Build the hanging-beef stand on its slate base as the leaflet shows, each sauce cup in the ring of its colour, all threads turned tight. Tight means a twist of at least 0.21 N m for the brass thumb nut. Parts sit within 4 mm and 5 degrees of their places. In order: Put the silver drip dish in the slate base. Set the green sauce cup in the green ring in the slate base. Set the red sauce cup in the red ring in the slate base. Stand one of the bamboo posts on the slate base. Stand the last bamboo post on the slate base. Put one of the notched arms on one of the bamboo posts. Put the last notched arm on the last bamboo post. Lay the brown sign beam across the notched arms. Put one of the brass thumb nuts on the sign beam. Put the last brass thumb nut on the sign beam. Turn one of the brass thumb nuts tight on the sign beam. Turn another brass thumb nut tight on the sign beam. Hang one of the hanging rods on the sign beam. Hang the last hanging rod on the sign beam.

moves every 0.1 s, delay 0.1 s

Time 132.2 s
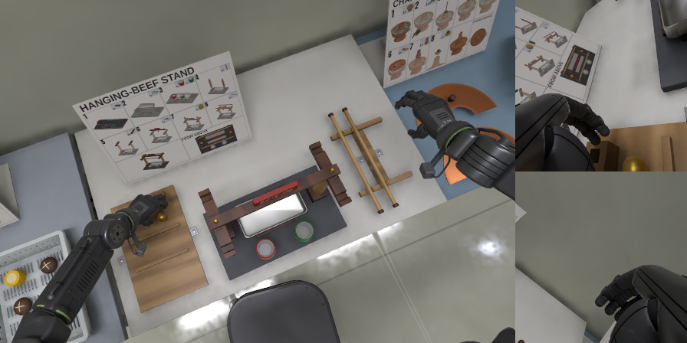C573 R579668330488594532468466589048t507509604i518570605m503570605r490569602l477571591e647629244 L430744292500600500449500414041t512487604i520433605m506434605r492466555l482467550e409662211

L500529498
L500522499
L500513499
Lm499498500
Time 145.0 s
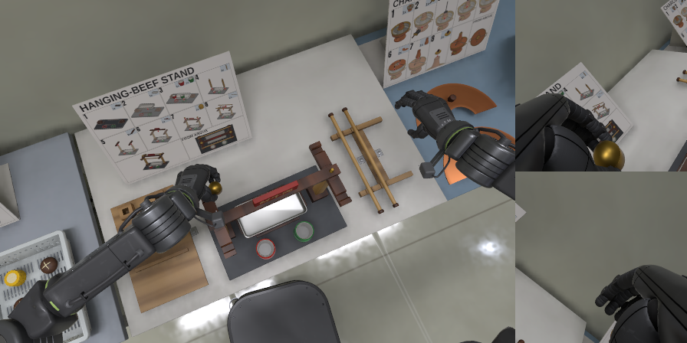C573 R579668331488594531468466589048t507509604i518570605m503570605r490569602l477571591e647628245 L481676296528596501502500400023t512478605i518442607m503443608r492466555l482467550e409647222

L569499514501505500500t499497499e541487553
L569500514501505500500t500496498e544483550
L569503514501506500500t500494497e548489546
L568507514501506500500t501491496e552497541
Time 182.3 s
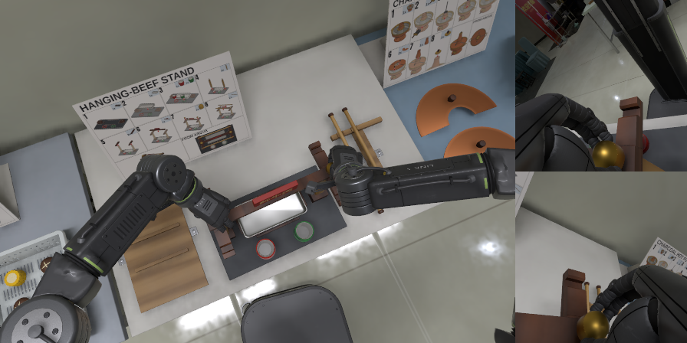C573 R545694311499600500514500599022t513522605i519557605m505555605r492536547l482535542e611617282 L477694280501600500414500551022t513478604i520444605m505443605r491464547l482464543e430629230

Rt502516496i499492498m500493498 Lt500484495i499508497m500507497
R501499499500498500500t501507498i500497499m500497499 L501499499500497501500t500493498i499504499m500503499
R501499499500494500500t500499500i500501500m500501500 L501499499500493501500t500501500i500499500m499500500
R501499499500481500500i500501500 L500499498500478500500i500499500m500499500e491497489
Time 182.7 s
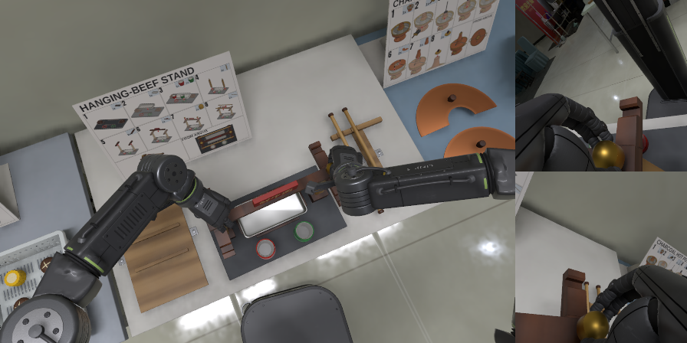C573 R545694311500600500513500599023t513521605i519558605m505556605r492536547l482535542e611617282 L477694281500600500413500550023t512479604i520444605m505443605r491464547l482464543e430629230

R500499499500465500500t500499500i500502500m500502500 L500499498500460500500t500501500i500498500m500498500
R501499498500453500500t500498500i500502500m500502500 L500499498500445500500t500501500i500498500m500498500e477491466
R500499498500446500500t500496500i500504500m500504500e538506485 L500499498500438500500t500504500i500496500m500496500
R501499498500443501500t500494500i500505500m500507500r500499504l500499503e538510484 L500499499501435500500t501506500i500495500m500494500r500500503l500502502
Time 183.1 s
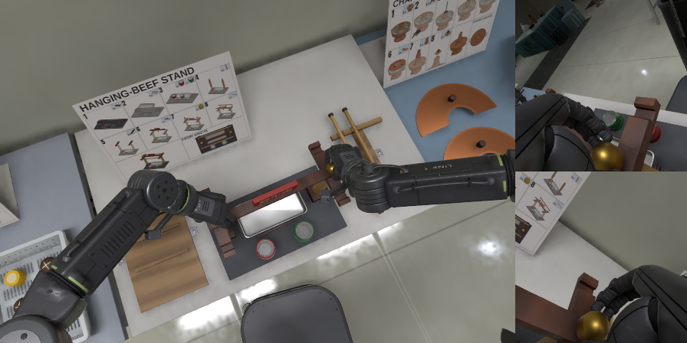C573 R545694311500600499475501597027t513519605i519560605m505558605r492536547l482535542e617616279 L477694280499600500400499509027t512481604i520441605m505440605r491464547l482464543e425627224

R501499499500442501500t500496500i500503500m500505500r500499503e533514486 L500499499501434499500t500504500r500501503l501503503
R502499500501446502500r500498506l501498505 L501498499502438499500m500498500r500502506l500501503
R502499501501452502500r500500503l500499502 L502498498502445498500r500501504l500500502e500470489
R501498502501457502500r500500503l501498503e504504498 L504498497501451498500m500501500r500500503l500500502e497491491
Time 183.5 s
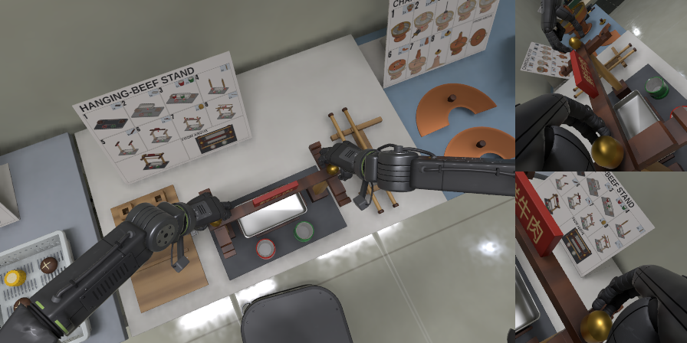C573 R545694310502600498423502564036t513515605i519564605m505564605r492534552l482534546e628619275 L476694281497600499419497441037t512485604i520437605m505435605r491466551l482467546e420620213

R500498502501455502500r500500502l500499502e504520501 L504498497501449498500r500500502l500500503e493518490
R499498500500451502500 L502498499502443499500
R499498499500445502500l500500501 L500497502503437500500r500500502
R499498498500442502500r500500501l500500501 L499496503504433500500
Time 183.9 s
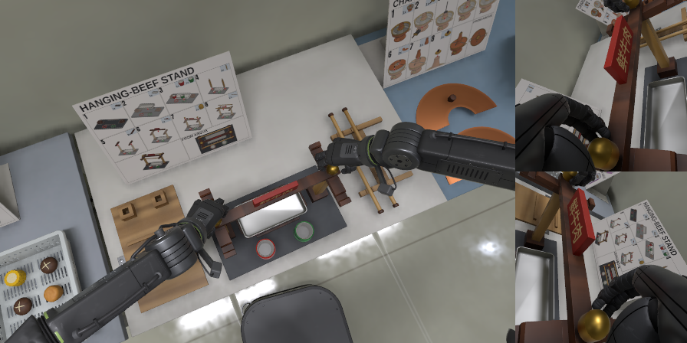C573 R546694311502600499402502518037t513515605i519564605m505564605r492534554l482532549e629623275 L477695279499600497465497406037t512485604i520437605m505436605r491466554l481466548e419621210

R499498498500441503500 L500497503503432500500r500500501l501500501e519507538
R499499498499442502500e463516517 L501498502503433501500e530488551
R499499498499442502500 L501499500502434501500e544467559
R499499498500443501500r500499501e450499518 L500498499501435502500l500501501e561449562
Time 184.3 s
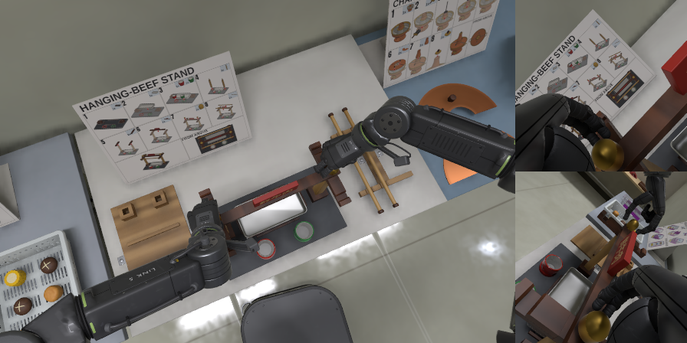C573 R545694311501600500411500455037t513515605i519564605m505564605r492534555l482532549e623633279 L477694280501600499538498408037t512485604i520437605m505436605r492466555l482466549e423624220

R500499498500452501500e454493515 L498498499501445503500e559449550
R500498499500465500500e462487511 L497497499501459503500e550460535
R501498499501480499500 L498497499500475503500
R500498499501490499500
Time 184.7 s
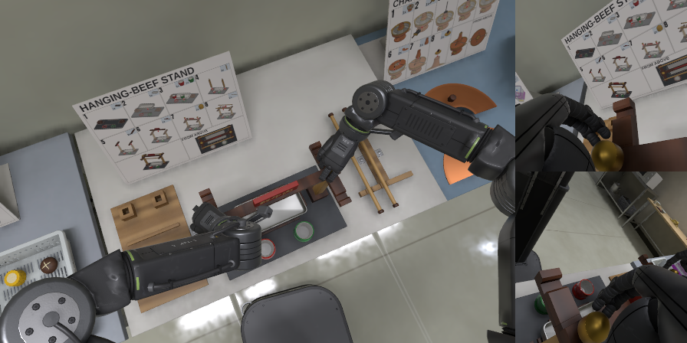C573 R545694311499600499446499416037t513515605i519564605m505564605r492533556l482532550e607630284 L477694281501600501584500445036t512485604i520437605m505436605r492466555l482467550e441608237

L499499498
hold
hold
L500500499500500500500
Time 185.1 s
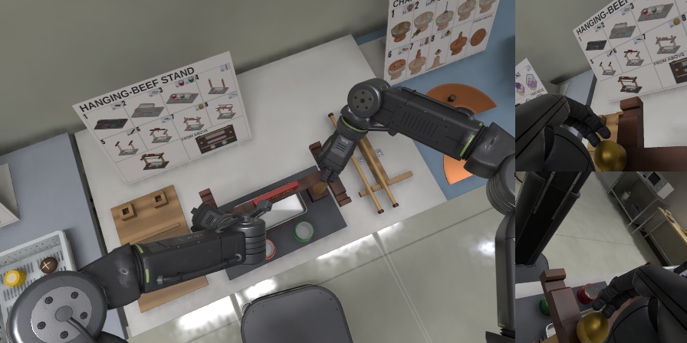C573 R545694311500600500449500414037t513515605i519564605m505564605r492533556l482532550e606630284 L477694280500600500586500449036t512485604i520437605m505436605r492466555l482467550e443607238

Rt500505500i500496500m500495500 Lt500495500i500505500m500505500
Rt500506500i500495500
Rm500495500 Lt500495500i500505500m500505500
Rt500505500i500495500m500495500 L500499499t500496500i500505500m500505500
Rt500505500i500495500m500495500 Lt500496500m500505500
